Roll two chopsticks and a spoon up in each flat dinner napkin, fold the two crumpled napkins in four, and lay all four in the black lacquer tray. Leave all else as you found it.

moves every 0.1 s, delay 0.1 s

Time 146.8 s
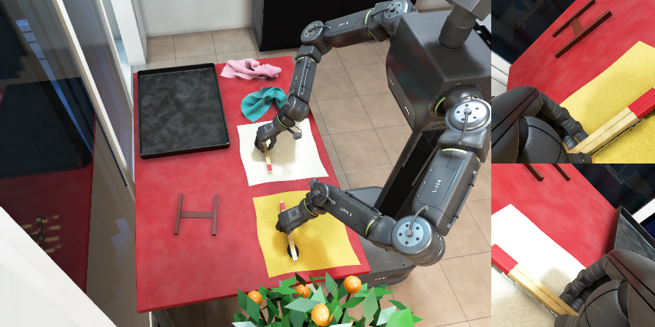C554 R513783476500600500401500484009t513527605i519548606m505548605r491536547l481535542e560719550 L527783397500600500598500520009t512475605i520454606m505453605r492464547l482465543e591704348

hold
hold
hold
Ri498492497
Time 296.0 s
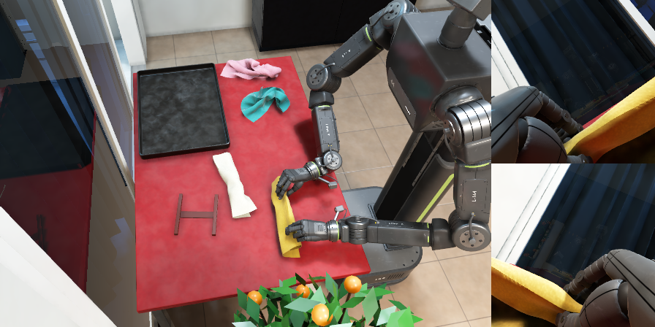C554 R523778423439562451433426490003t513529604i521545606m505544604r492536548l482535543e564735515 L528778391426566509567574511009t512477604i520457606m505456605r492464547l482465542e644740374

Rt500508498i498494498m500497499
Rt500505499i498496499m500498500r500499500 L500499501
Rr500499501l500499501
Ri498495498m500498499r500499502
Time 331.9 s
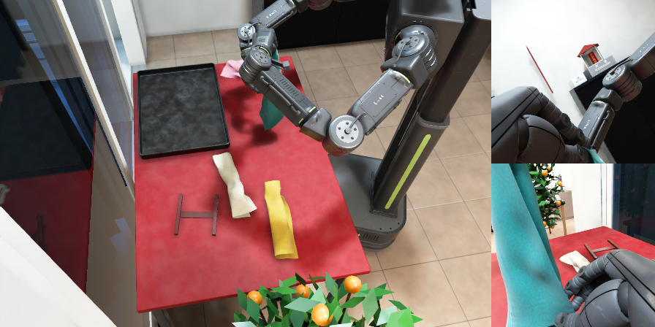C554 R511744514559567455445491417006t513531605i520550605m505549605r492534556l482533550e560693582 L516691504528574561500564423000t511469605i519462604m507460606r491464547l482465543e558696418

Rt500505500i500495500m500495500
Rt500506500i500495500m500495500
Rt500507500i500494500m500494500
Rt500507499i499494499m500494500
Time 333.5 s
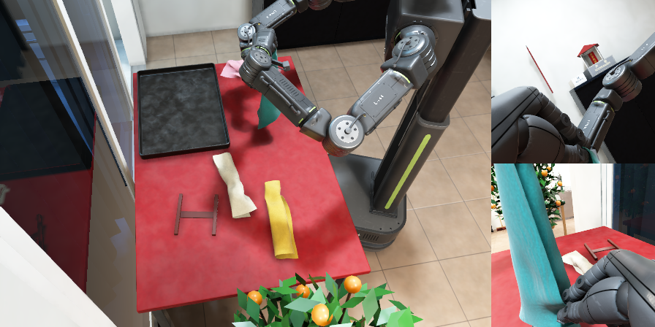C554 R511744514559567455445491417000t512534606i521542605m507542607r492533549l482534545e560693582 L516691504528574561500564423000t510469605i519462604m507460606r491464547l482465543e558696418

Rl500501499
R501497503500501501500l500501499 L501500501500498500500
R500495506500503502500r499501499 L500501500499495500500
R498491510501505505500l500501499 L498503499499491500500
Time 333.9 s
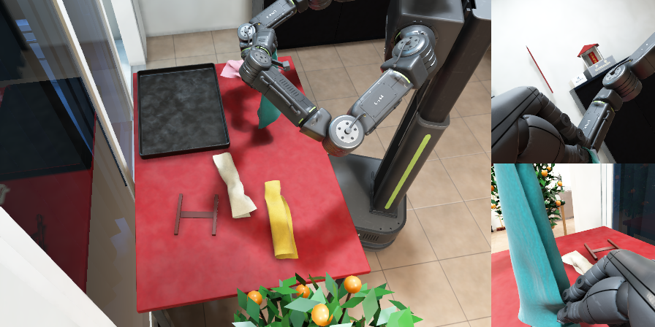C554 R511744514558567454445491417000t512534606i521542605m507542607r492534548l482535543e560692584 L516691504527574562501564423000t511469605i519462604m507460606r491464547l482465543e558696417

R496488513501508507500 L497505498498488500500
R495486515501509509500r500501500 L496506499498486500500
R494485516501510509500 L496507498497485500500
R494485516502510509500 L496507498497485500500
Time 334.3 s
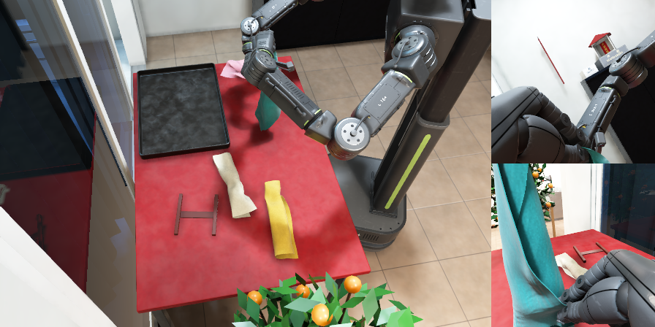C554 R509741518548572451439488422000t513534606i521542605m507542606r491535547l482535543e562687594 L514693504519575563512562423000t511469605i519462604m507460606r491464547l482465543e562694413

R494485516502510509500 L496507498497485499500
R494486515502510509500 L496507498497485499500
R494486516503510509500 L495507498497484499500
R494486516503511508500 L495507498497484500500
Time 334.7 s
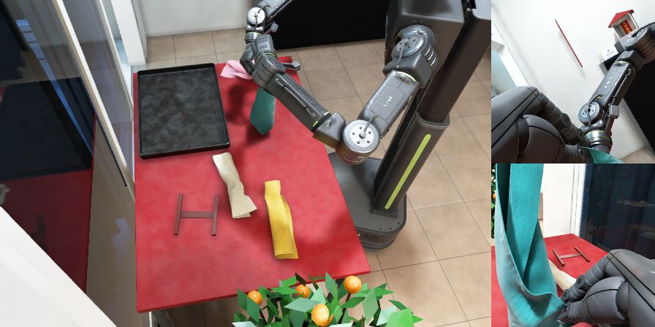C554 R506736523534578448431483430000t513534606i521542605m507541606r492536547l482535543e564681603 L511696503508577563526559424000t511469605i519462604m507460606r491464547l482465543e566692409

R494486516503511508500 L495507498498484499500
R494486515503510508500 L496507498498485499500
R494486514504510509500 L496507499498485499500
R494486514504510508500 L495507499497485499500
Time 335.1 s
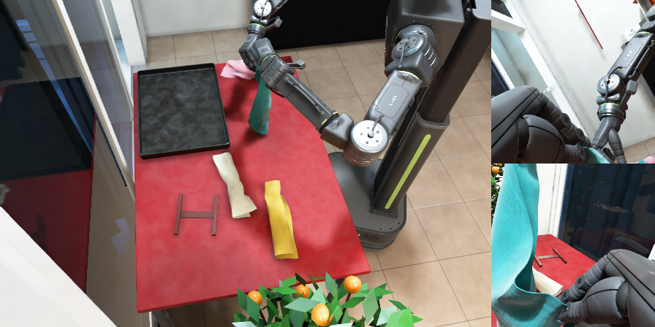C554 R503732528519583447425478438000t513534606i521542605m507541606r492536547l482535543e567675609 L509699502497579561541557429000t511469605i519462604m507460606r491464547l482465543e570688406

R494486514504511508500 L495506499497484499500
R494487515504511508500 L495506498497484498500
R494487515504511508500 L496507499498485498500
R494486514504510508500 L496507498498485498500
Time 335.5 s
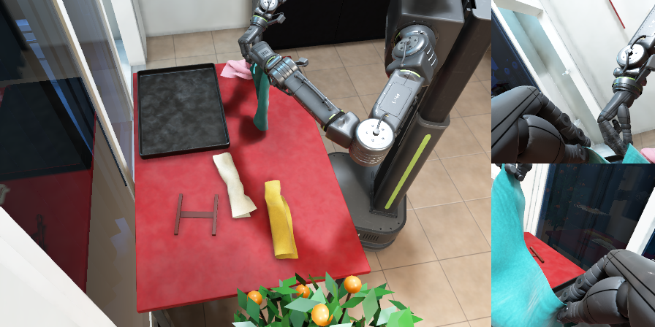C554 R500728533505587450419474447000t513534606i521542605m507541606r492536547l482535543e569666612 L506702501488581557555553436000t512469605i520462604m507460606r491464547l482465543e572685404

R494486514505510507500 L496507499498485498500
R494486513505511507500 L495507499498484498500e498498501
R494487513505511507500 L495507499498484498500
R494487513505511507500 L495506499498484498500
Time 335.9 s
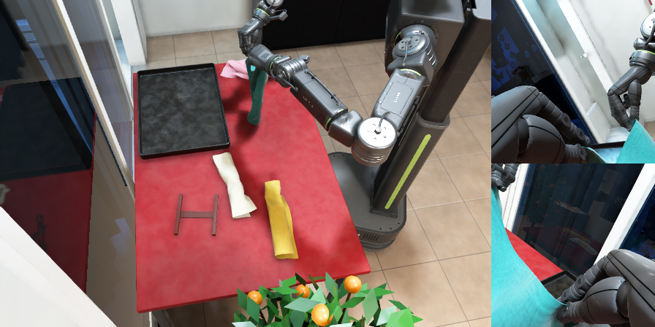C554 R497723538491589455416469456000t513534606i521542605m507541606r492536547l482535543e570656611 L504705500480583552567550445000t512468605i520461604m507460606r491464547l482465543e572684404

R494487514505511507500e503474490 L495506499498485498500t502482494
R495487514505511506500e503476490 L494507499499485498500
R494487514506511506500e503479491 L494507499499484498500
R494487513506511506500e503480490 L495507499499484498500
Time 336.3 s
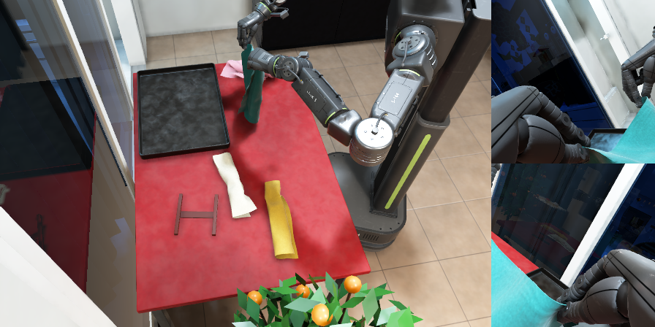C554 R494719543479590462413465465000t513534606i521542605m507541606r492536547l482535543e572647608 L501707500474584547577548457000t512468606i520461604m507460606r491464547l482465543e570687405

R494487513506511506500e503481489 L495506499499484498500
R494488513506511506500e503484490 L495506498499485498500
R495489511505510505500e502486490 L495506499499485498500
R496491510505509504500e501489491 L495506499499487498500
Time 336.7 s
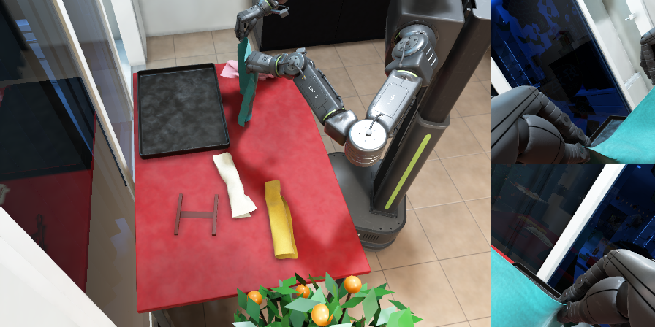C554 R491715547468591472412461474000t513534606i521542605m507541606r492536547l482535543e573641605 L499710499468586540585545472000t512468606i520461604m507460606r491464547l482465543e568691408

R497491509504508504500e501491492 L496505500499489498500
R498494507504506503500e500495495 L498504500499491498500
R499495505503505502500e500498497 L499502500499493499500
R499496504e499500498 L500501500
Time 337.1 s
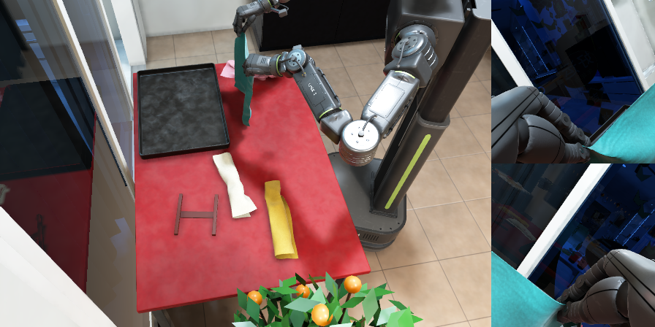C554 R489713550462590480411458480000t513534606i521542605m507541606r492536547l482535543e573639603 L497712498465587535589542483000t512468606i520461604m507461606r491464547l482465543e565694410

R500497503501502501500e500500499 L500500501500498500500
Re499501499 L501500501500499500500
hold
hold
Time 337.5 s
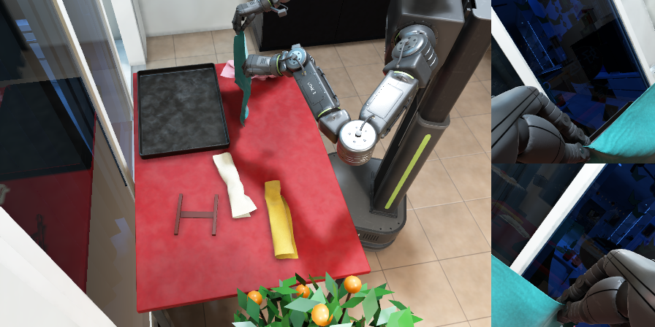C554 R489712551461590482411458481000t513534606i521542606m507541606r492536547l482535543e573638603 L497712498464587534589542486000t512468606i520461604m507461606r491464547l482465543e565694411

hold
hold
hold
hold
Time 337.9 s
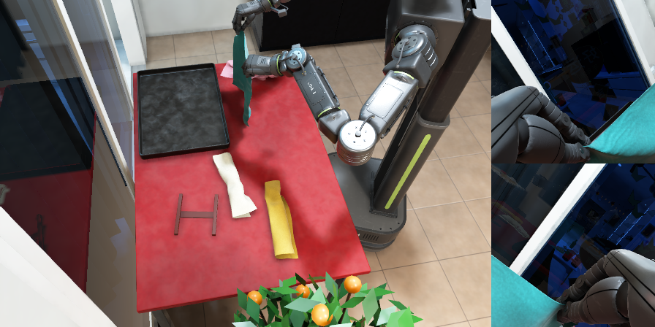C554 R489712551461590482411458481000t513534606i521542606m507541606r492536547l482535543e573638603 L497712498464587534589542486000t512468606i520461604m507461606r491464547l482465543e565694411

hold
hold
hold
hold
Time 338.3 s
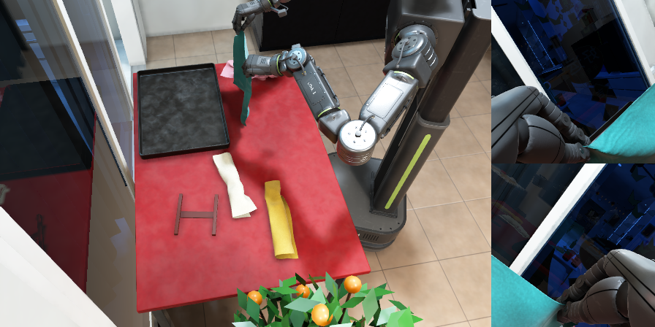C554 R489712551461590482411458481000t513534606i521542605m507541606r492536547l482535543e573638603 L497712498464587534589542485000t512468606i520461604m507461606r491464547l482465543e565694411

hold
hold
hold
hold
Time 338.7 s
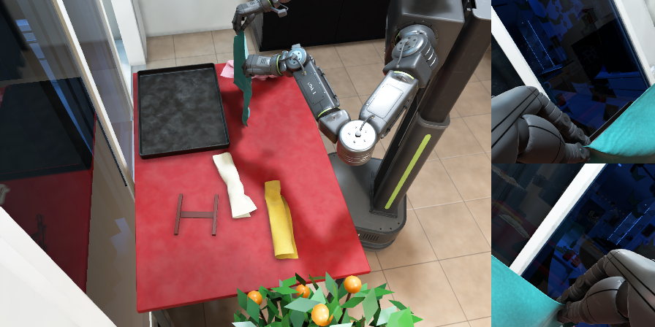C554 R489712551461590482411458481000t513534606i521542605m507541606r492536547l482535543e573638603 L497712498464587534589542485000t512468606i520461604m507461606r491464547l482465543e565694411

hold
hold
R496501500 L496500499
R491503500 L490502497
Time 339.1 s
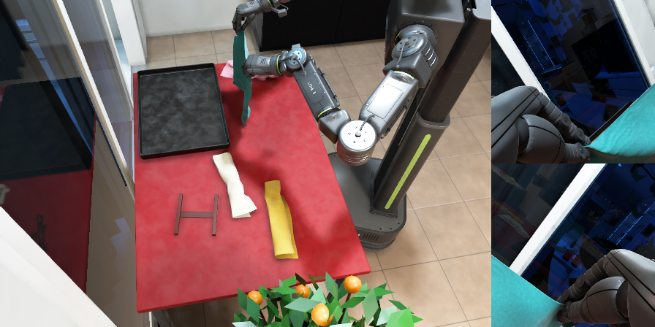C554 R488712551461590482411458481000t513534606i521542605m507541606r492536547l482535543e573639603 L497712498464587534589542485000t512468606i520461604m507461606r491464547l482465543e565694411

R484507499e490517498 L484506496
R482510499e489523501 L483511495
R490515500e491525506 L492516498500500499500
R502519502500500499500e495524511 L503519500
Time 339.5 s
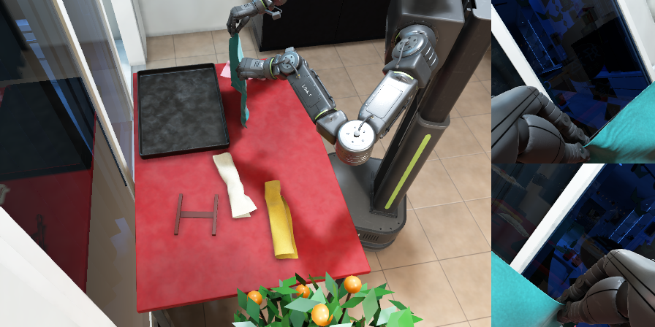C554 R483715551461590482411458481000t513534606i521542606m507541606r492536547l482535543e570645603 L491716496465587534590542485000t512468606i520461604m507461606r491464547l482465543e564695412

R513520503500500498500e499521515 L514521503499500498500
R518520504500500497500e501520517 L519520503499500497500
R520520504500500497500e502519517 L520520504499500496500
R520520504500500497500e502519516 L520519504499500496500
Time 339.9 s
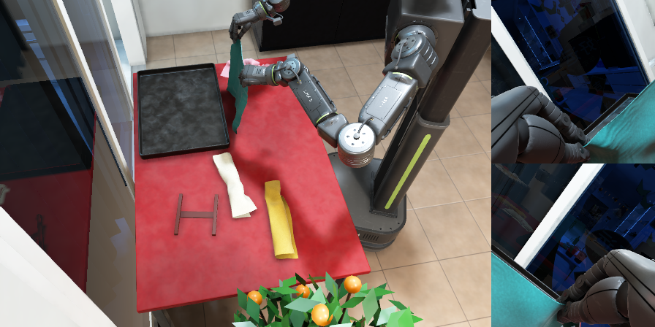C554 R487722551464592482410461481000t513534606i521542606m507541606r492536547l482535543e570651608 L496723497468588533591539485000t512468606i520461604m507461606r491464547l482465543e566697411

R520520504501500496500e503519516 L520519504499501496500
R521518504501500496500e504518515 L521518504499502496500
R521518504501500495500e505517515 L521518504499503495500
R522518504501500495500 L522518504499503495500
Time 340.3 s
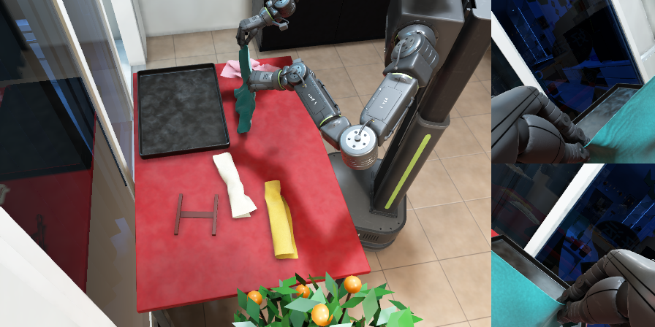C554 R494729553468593483408465481000t513535606i521542606m507541606r492536547l482535543e572658614 L503730498472590533592534483000t512468606i520461604m507461606r491464547l482465543e568699410

R522517504501500495500 L522518504499503495500
R522518504501500495500 L522517504499503495500
R522517504501500495500 L522517504499503495500
R522517504501500495500e505514511 L521517504499503495500
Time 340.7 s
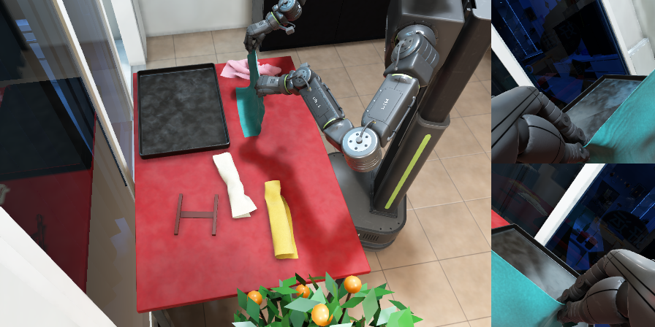C554 R502736554474595484406471481000t513535606i521542606m507541606r492536547l482535543e573661617 L510736499479592533594529479000t512468606i520461604m507461606r491464547l482465543e570700409

R522518504501500495500e504514509 L521518504499502495500
R522518504501499495500 L521518504499502495500
R522519504501500495500 L522518504500502495500
R522518503501500495500e503511506 L522518504500503495500
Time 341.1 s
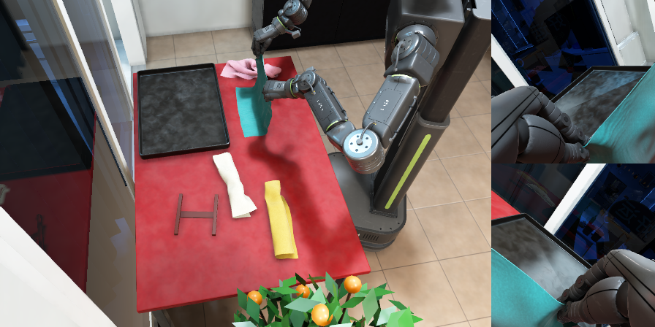C554 R509742555479597485405477480000t513535606i521542606m507541606r492536547l482535543e575665620 L517743500485594532595523477000t512468606i520461604m507460606r491464547l482465543e571701409

R522518503501500494500e504515507 L521517504500503494500
R521518504501500494500 L521517504500503494500
R520517504501500494500 L520517504501503494500
R519516504501500495500 L519516503501503494500
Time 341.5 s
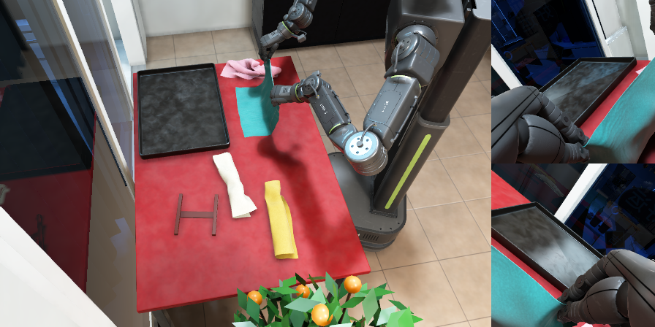C554 R516749556486598487403484480000t513535606i521542606m507541606r492536547l482535543e576669623 L525749502493594533595517474000t512468606i520461604m507460606r491464547l482465543e573703409

R517514503501500496500 L517514502501503495500
R515512502501500496500 L515512502500502496500
R512509502e503510504 L512509502500501497500
R509507502500500497500e504510505 L509507502500501497500
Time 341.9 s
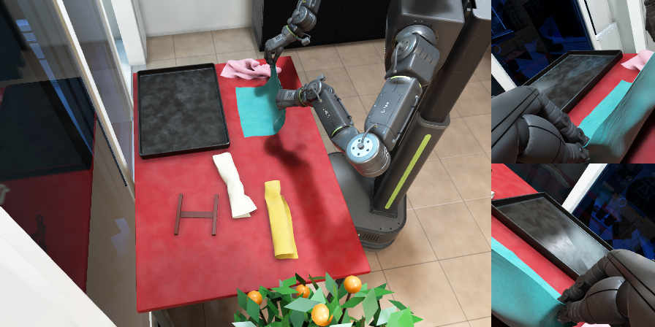C554 R521753557491599488403488480000t513535606i521542606m507541606r492536547l482535543e577671624 L530753502499594534595512471000t512468606i520461604m507460606r491464547l482465543e574704409

R506504501
R503502501500500499500
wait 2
R501499500
hold
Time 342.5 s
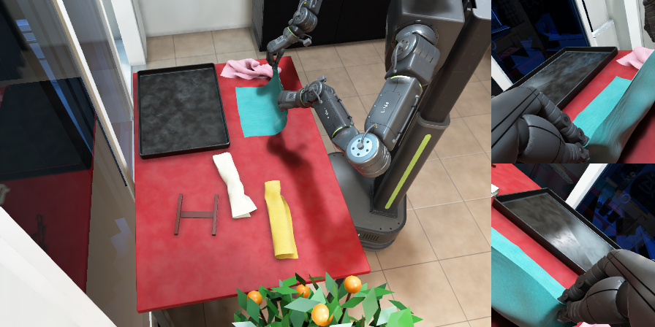C554 R523754557492599488403490480000t513535606i521542606m507541606r492536547l482535543e578673625 L531754503501594534595510470000t512468606i520461604m507460606r491464547l482465543e574704409

R501499500
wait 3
R495501499501500499500 L496501499500499499500
R490503498501500497500 L490503499499498497500
R484506497501500495500 L483506498498496495500
R480507497501501494500e485497481 L480507498498496494500
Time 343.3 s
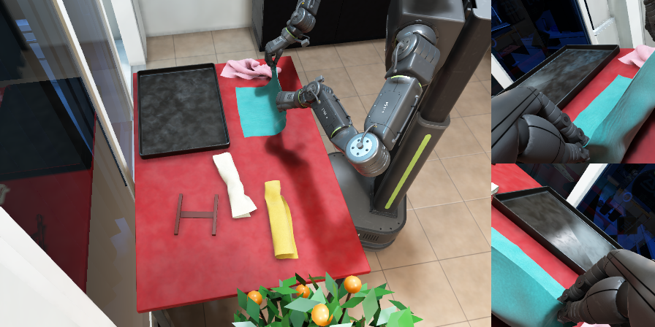C554 R520755556495599489402493480000t513535606i521542606m507541606r492536547l482535543e575673622 L528755502503594533596507472000t512468606i520461604m507460606r491464547l482465543e573705410

R478508497501501493500e485501480 L479509497497495493500
R478509497502501493500e488505483 L478509497497495493500
R479510497502501492500e487509482 L479510497497495493500
R480511497502501492500e487511480 L479511498498496493500
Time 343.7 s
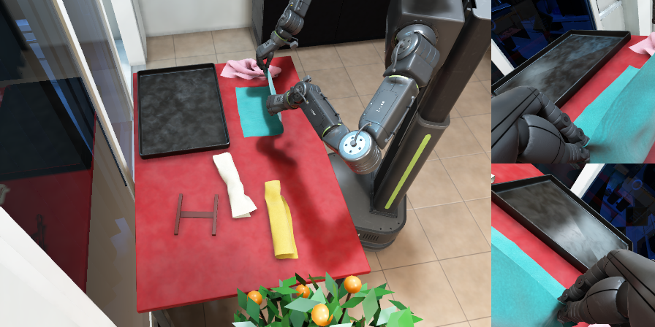C554 R512759555504599491402502481000t513535606i521542606m507541606r492536547l482535543e571674616 L521759501509595530597498478000t512468606i520461604m507460606r491464547l482465543e569706413

R480512497501501492500e487512479 L479512498497496492500
R481513497501501492500e488512479 L480513498497496492500
R482515498502502492500e487510475 L480514497497495492500
R483515498502502492500 L482515498497496492500
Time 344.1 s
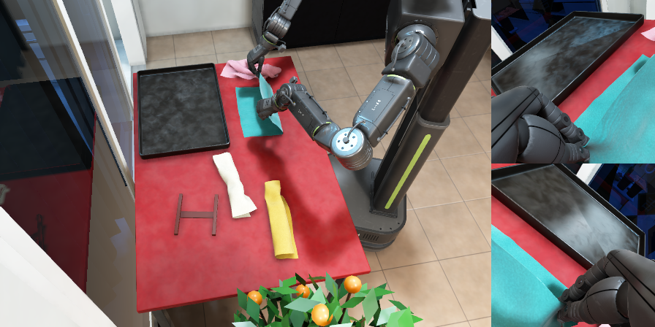C554 R505764555514599492402513482000t513535606i521542606m507541606r492536547l482535543e566677609 L513764500517595528598488483000t512467606i520461605m507460606r491464547l482465543e565708418

R483515497502502492500 L482516498497496492500
R484516497501501492500e492524477 L483517498497496492500
R485517497501502493500e494530478 L483517498497496492500
R486518498501502493500 L484517498497497493500
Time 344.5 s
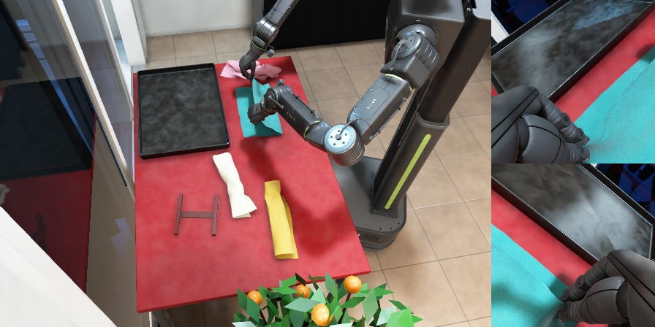C554 R499769553524597493404523484000t513535606i521542606m507541606r492536547l482535543e563684600 L507770499525593526597477488000t512467606i520461605m507460606r491464547l482465543e561710423

R486519499502502493500 L485518498497497493500
R486519498501502494500 L486518498497497494500
R487519498501502495500 L486519499498497494500e488504518
R488519498501502496500 L487518499498498494500
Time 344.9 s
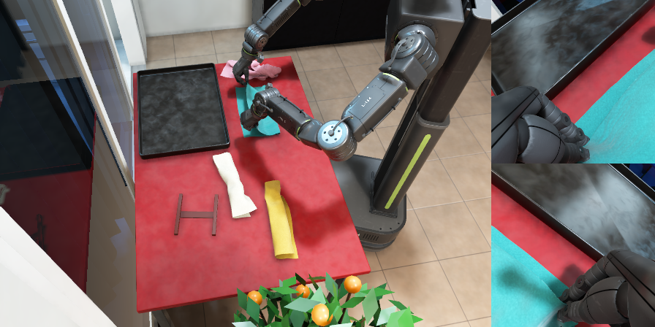C554 R494776553532595494406531487000t513535606i521542606m507541606r492536547l482535543e562693591 L502776499532592524595469492000t513467605i520461605m507460606r491464547l482465543e558712429

R489516499501501497500 L489517499498498495500
R492514499501501497500 L492514499498499496500
R494510500 L494511499498499498500
R498508500500501499500 L496508500499499498500
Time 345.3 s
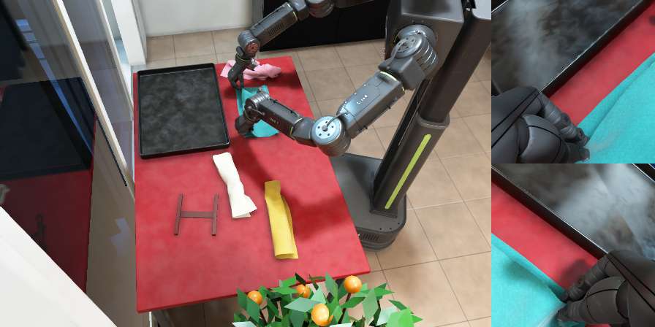C554 R491782552536593494407535488000t513535606i521542606m507541606r492536547l482535543e562701577 L498782498537590523593463494000t513467605i520461605m507460606r491464547l482465543e555714433

R500505501500501499500 L498505500
hold
hold
hold
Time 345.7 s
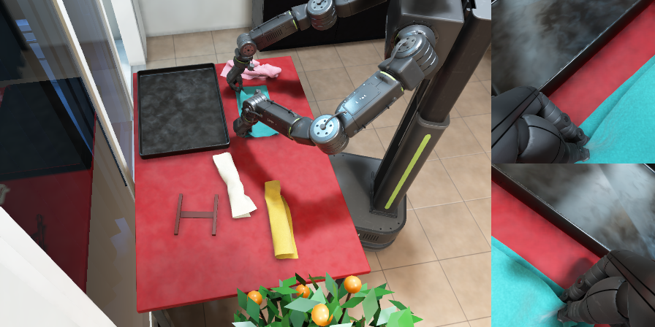C554 R490783552537593494407536489000t513535606i521542606m507541606r492536547l482535543e564705568 L498783498538590523592462495000t513467605i520461605m507460606r491464547l482465543e554714435

R503498501
hold
hold
R502499503501501503500e497498521 L500499502500500501500
R502499505501502505500e498496536 L499499504
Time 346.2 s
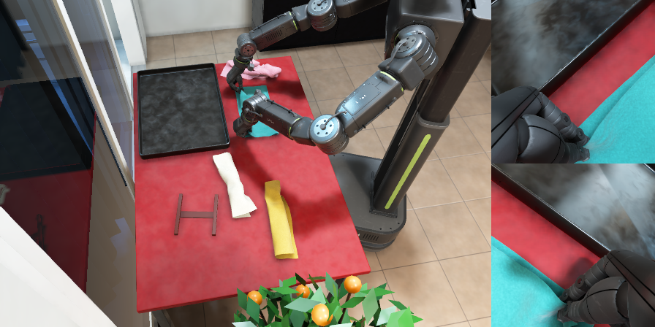C554 R490783552537593494407536489000t513535606i521542606m507541606r492536547l482535543e564704569 L498783498538590523593462495000t513467605i520461605m507460606r491464547l482465543e554714435

R502499507501502506500e499495540 L499500506500500502500
R503498507500502506500e499497530 L499500506
hold
hold
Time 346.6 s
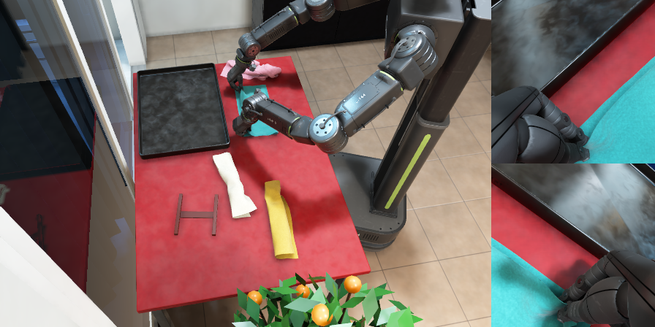C554 R490783554530595495405530492000t513535606i521542606m507541606r492536547l482535543e563703581 L497784500536590523593464495000t513467605i520461605m507460606r491464547l482465543e554715436

L501499501
hold
hold
hold
hold
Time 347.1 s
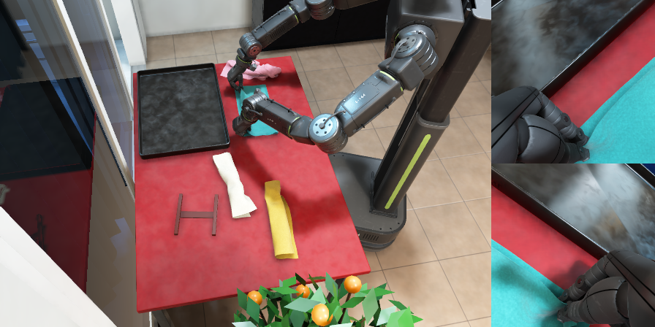C554 R490783554530595494405529492000t513535606i521542606m507541606r492536547l482535543e563703582 L497784500536590523593464495000t513467605i520461605m507460606r491464547l482465543e554715436

hold
R503499501
hold
hold
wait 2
